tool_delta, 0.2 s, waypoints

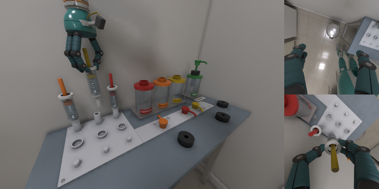R -175 44 332, 0 100 0, -34 0 -94, 30, tips 0 -23 144, 12 23 146, -12 26 146. L -475 -76 -24, 0 100 0, 71 0 70, 126, tips 0 75 145, 12 -74 147, -12 -74 147. Base. Head -45 24. Camera 293, 0 41 91, 100 0 0

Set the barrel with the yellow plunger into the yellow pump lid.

R569460443500500500486t500533482i500472489m500470488 L500500500500500500500 B501500500 E501500
